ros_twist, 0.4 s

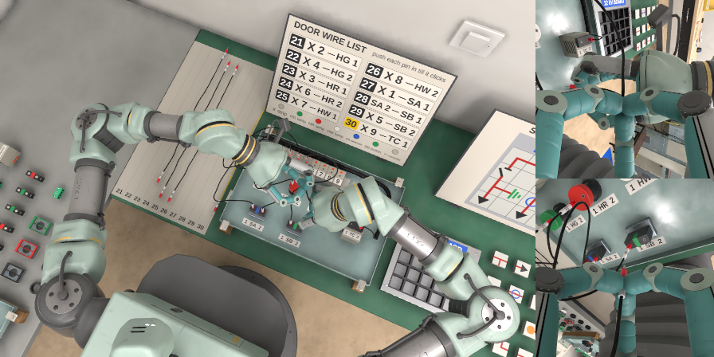R 412 -106 186, -5 34 -94, -87 -47 -12, 0, tips 0 -10 132, 6 3 132, -6 4 132. L 436 -76 286, 1 -85 -53, 43 -47 77, 0, tips 0 5 133, 7 -5 134, -9 -6 130. Base. Camera 191 -98 1196, 24 11 -96, 41 -91 0

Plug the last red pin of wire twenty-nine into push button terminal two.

right_twist: {linear: {x: -0.037, y: 0.018, z: -0.097}, angular: {x: -0.30, y: -0.08, z: 0.04}}
right_gripper: {position: 0.002}
right_thumb: {thumb_x: 0.000, thumb_y: 0.001, thumb_z: -0.003}
right_index: {index_x: -0.003, index_y: 0.001, index_z: -0.002}
right_middle: {middle_x: 0.000, middle_y: 0.000, middle_z: 0.000}
left_twist: {linear: {x: -0.049, y: 0.100, z: -0.150}, angular: {x: 0.00, y: 0.00, z: 0.00}}
left_gripper: {position: 0.000}
left_thumb: {thumb_x: 0.000, thumb_y: 0.000, thumb_z: 0.000}
left_index: {index_x: 0.000, index_y: 0.000, index_z: 0.000}
left_middle: {middle_x: 0.000, middle_y: 0.000, middle_z: 0.000}
cmd_vel: {linear: {x: 0.000, y: 0.000}, angular: {z: 0.000}}
